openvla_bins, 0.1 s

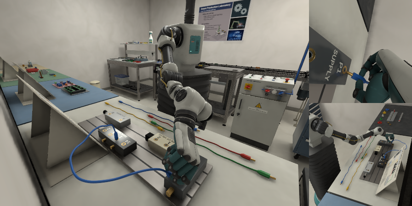R 33 189 365, -64 77 2, 40 35 -84, 1, tips 18 35 106, 18 57 109, 7 46 62, -11 43 56, -22 42 51. Base. Camera 385, 0 -92 -38

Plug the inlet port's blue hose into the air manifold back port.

129 128 129 126 126 131 0 128 128 128 128 128 128 128 128 128 128 128 128 128 128 128 128 128 128
